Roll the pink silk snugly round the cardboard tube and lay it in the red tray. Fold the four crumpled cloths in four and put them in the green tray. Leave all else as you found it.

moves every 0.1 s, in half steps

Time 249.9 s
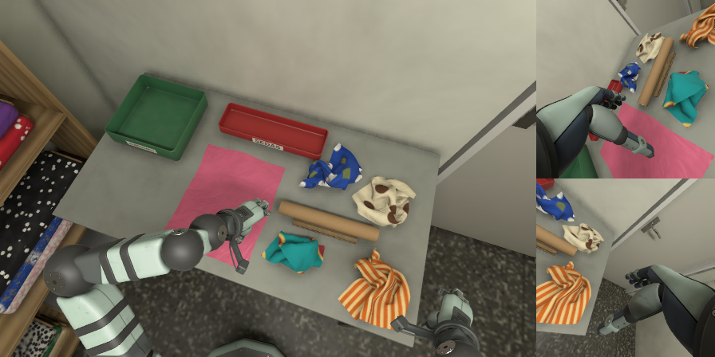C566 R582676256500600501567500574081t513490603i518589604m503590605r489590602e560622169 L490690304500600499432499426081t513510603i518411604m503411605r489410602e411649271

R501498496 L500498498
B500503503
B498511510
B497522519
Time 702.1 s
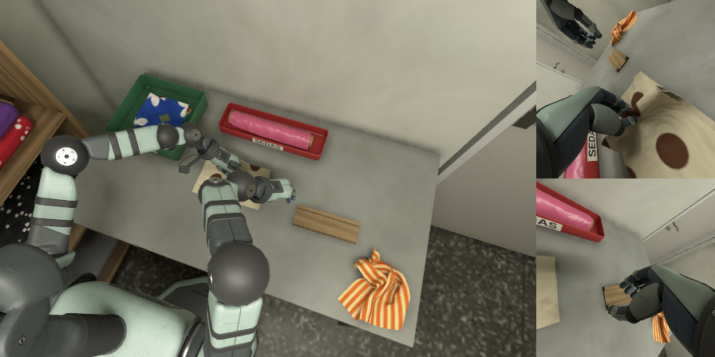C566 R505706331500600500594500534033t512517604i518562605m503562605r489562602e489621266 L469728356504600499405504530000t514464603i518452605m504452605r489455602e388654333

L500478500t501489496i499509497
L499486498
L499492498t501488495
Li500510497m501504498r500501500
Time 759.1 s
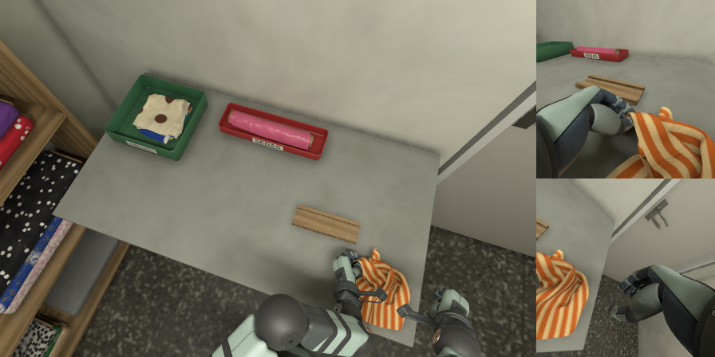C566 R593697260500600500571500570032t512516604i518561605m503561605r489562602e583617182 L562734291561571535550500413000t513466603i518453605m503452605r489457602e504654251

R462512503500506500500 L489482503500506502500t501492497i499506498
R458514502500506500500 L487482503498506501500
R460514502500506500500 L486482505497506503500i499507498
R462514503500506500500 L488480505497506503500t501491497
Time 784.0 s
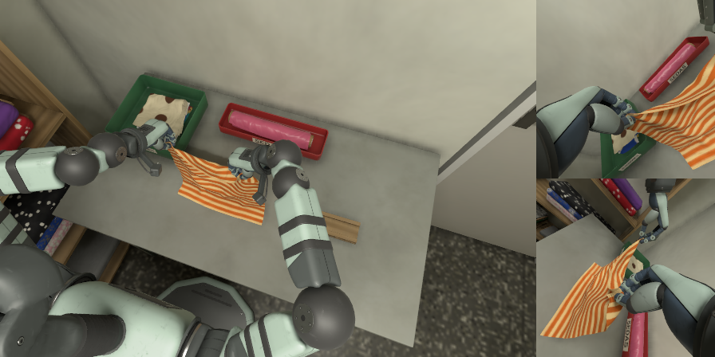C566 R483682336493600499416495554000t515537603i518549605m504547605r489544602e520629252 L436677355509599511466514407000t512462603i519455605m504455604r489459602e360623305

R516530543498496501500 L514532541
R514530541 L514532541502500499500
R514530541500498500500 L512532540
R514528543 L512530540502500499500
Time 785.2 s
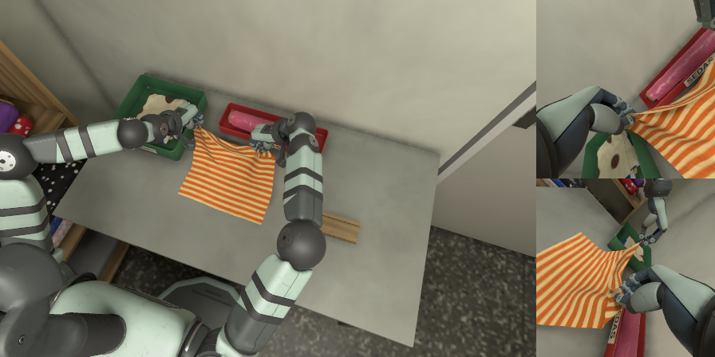C566 R493702365493600499413495550000t515537603i518549605m504547605r489544602e515648283 L446699383511598515467518407000t512462603i519455605m504455604r489459602e374636323

R514528541502500499500 L514530541502500499500
R514528541505502497500 L514532543
R514528541 L514532541502500499500
R513526536502500499500 L513528536504500499500
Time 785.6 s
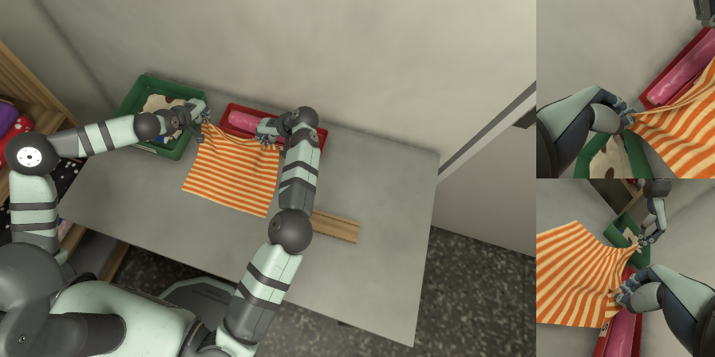C566 R497709376495600501414495550000t515537603i518549605m504547605r489544602e511659292 L450707394511598517467519408000t512462603i519455605m504455604r489459602e380642327

R510524534502500499500 L512524534
R506516524502500499500 L508518525
R503510511502500499500 L505512514
R500504500502500499500 L501504504
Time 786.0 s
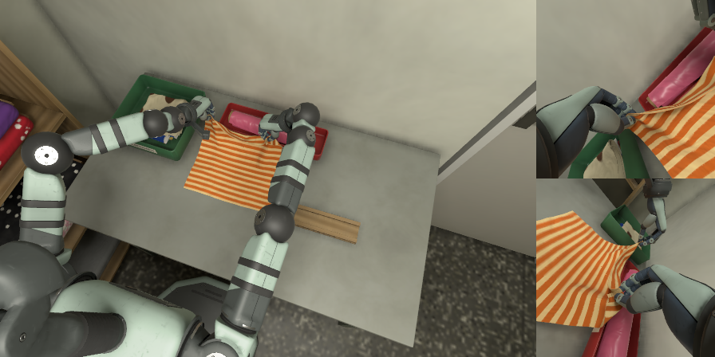C566 R499713382495600502413495550000t515537603i518549605m504547605r489544602e503674300 L452711399512598517467520408000t512462603i519455605m504455604r489459602e384646330

L500498498502500499500
hold
L499498498
hold
hold
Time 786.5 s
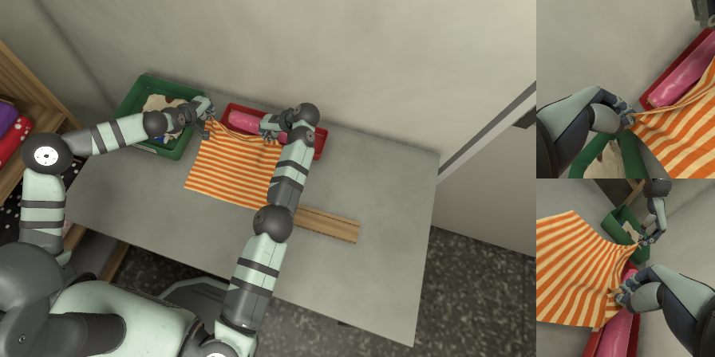C566 R499713382495600503413495550000t515537603i518549605m504547605r489544602e502675300 L452711400512598518467521408000t512462603i519455605m504455604r489459602e384646330

hold
R500496485 L497498489498502500500
R496496474 L493496478498502501500
R492494459 L488494466498504501500
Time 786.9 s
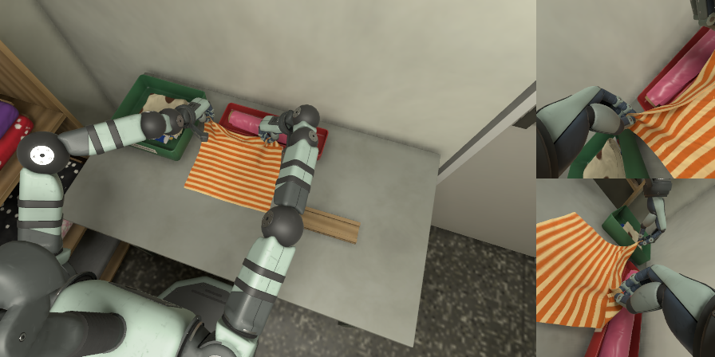C566 R499713379496600503413495550000t515537603i518549605m504547605r489544602e507668296 L452711397512598517465520408000t512462603i519455605m504455604r489459602e383645329

R490496450 L486496457496506501500
R488500449 L485500455495506503500
R488504451 L484506457495506503500
R489508454500498502500 L484510459496504501500
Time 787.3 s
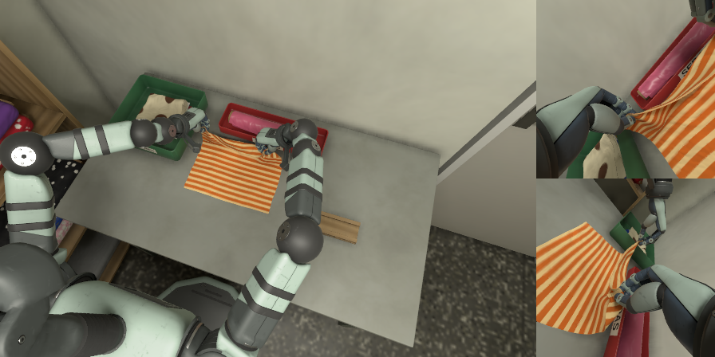C566 R497713369496600503413495550000t515537603i518549605m504547605r489544602e515654287 L448711387511599513461516409000t512462603i519455605m504455605r489459602e377642328

R489510454e523482473 L484512459498504501500
R489512454498496500500e522486472 L486514457500504502500
R489512456 L486514457497504503500
R490510460500498500500 L487514462e487502503
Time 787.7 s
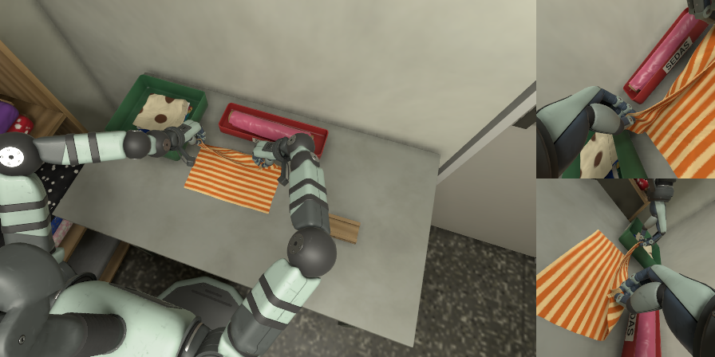C566 R494716359496600502412495548000t515537603i518549605m504547605r489544602e520649280 L445715378510599511458514410000t512462603i519455605m504455605r489459602e373640326

R491510465500498500500 L488512466498502501500
R490508473 L490510475
R495504480500498500500 L492506483500502502500
L496502491
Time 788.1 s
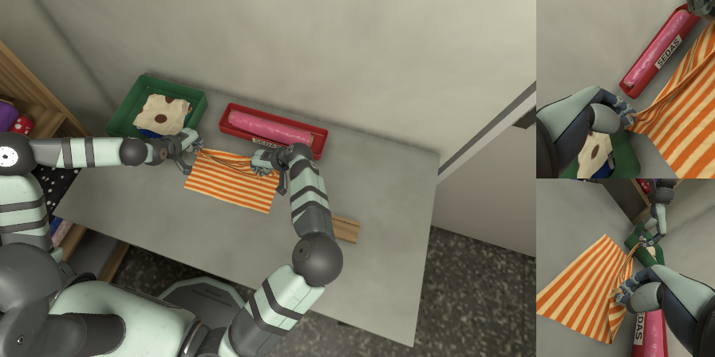C566 R493717354495600502412495547000t515537602i518549605m504547605r489544602e522647276 L443717373509599510457513411000t512462603i519455605m504455605r489459602e370640326

hold
hold
hold
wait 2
R498504493 L496504491502500499500
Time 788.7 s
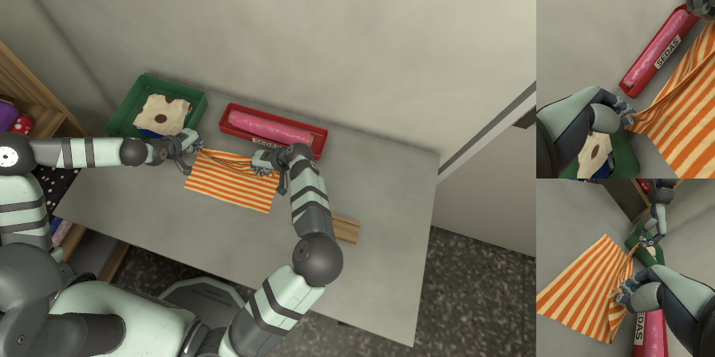C566 R493718354495600502412495546000t515537602i518549605m504547605r489544602e522647276 L443717373509599510457513411000t512462603i519455605m504455605r489459602e370640326

R495510486 L494510484
R493516480 L491516477504502499500
R492520475 L491520471506502500500
R492522473 L491524469506502500500
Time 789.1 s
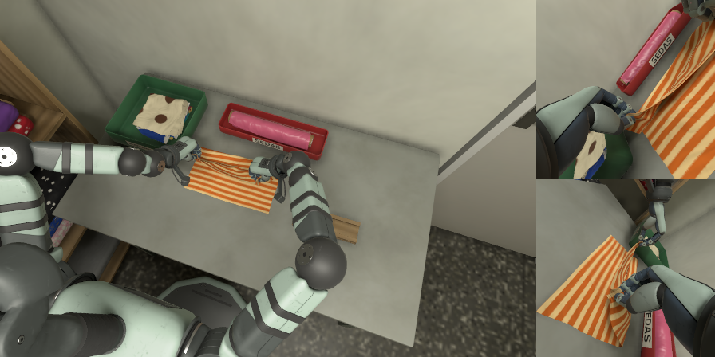C566 R492721351495600503412495546000t515537602i518549605m504547605r489544602e523647274 L442720369510599514456516412000t512462603i519455605m504455605r489459602e369640326

R492524473 L491524469506502500500
R492524473 L490524468506502500500
R490524473 L490524468506502500500
R490522473 L490522468506502500500
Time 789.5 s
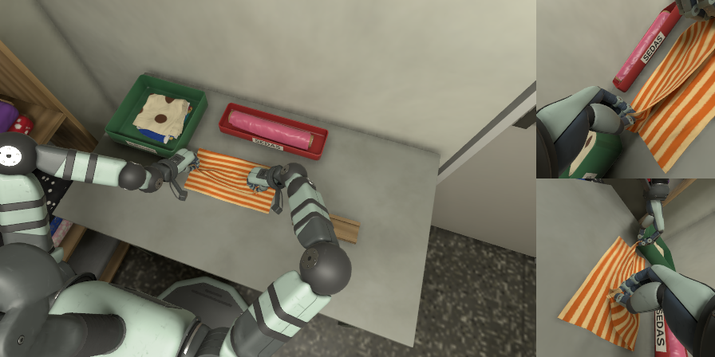C566 R490727344495600503412495546000t515537602i518549605m504547605r489544602e525647272 L440727362510598519455521414000t512462603i519455605m504455605r489459602e370641327

R490522473 L490522468504502499500
R490522473498500500500 L490524466505500497500
R490522473 L490524466505500497500
R492520475499500498500 L491520471505500497500
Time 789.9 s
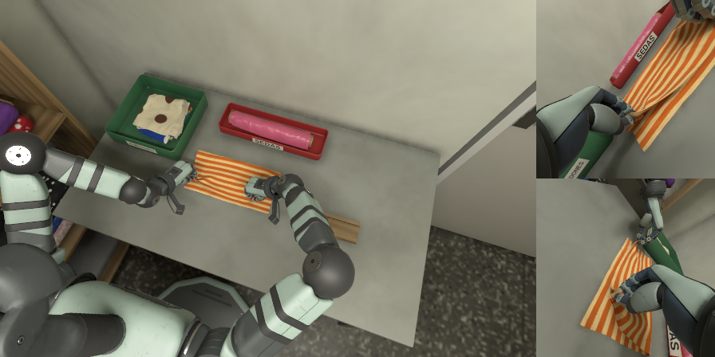C566 R488733339496600502412496547000t515537603i518549605m504547605r489544602e526647270 L438732355512597522455525415000t512462603i519455605m504455605r489459602e374642328

R493518478 L492518475505500497500
R494512484 L493514480
R495508488 L496508484
L498504491
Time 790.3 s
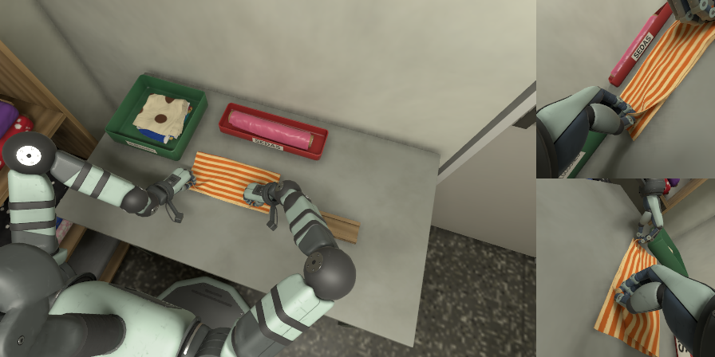C566 R488735336497600501412496547000t515537603i518549605m504547605r489544602e527647270 L437734352513596524455527415000t512462603i519455605m504455605r489459602e378643328

hold
hold
L498498500502500499500
hold
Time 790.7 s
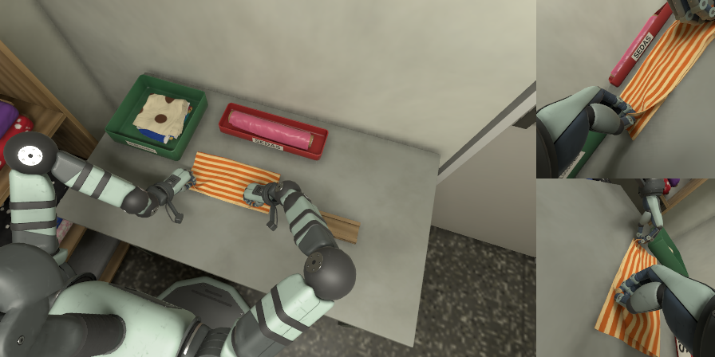C566 R487735336497600501412496547000t515537603i518549605m504547605r489544602e527647270 L437735352513596525455528415000t512462603i519455605m504455605r489459602e378643328

L499498498500500500500
hold
L500498498
hold
R499496498500500498500
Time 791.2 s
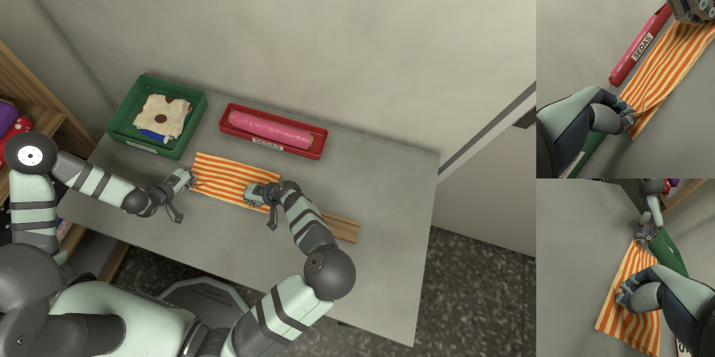C566 R487735336497600501412497547000t515537603i518549605m504547605r489544602e527647270 L437735351513596525455528415000t512462603i519455605m504455605r489459602e378643328

R499494498499500496500
R499490498498500493500
R499486498496500491500
R499484498496500491500
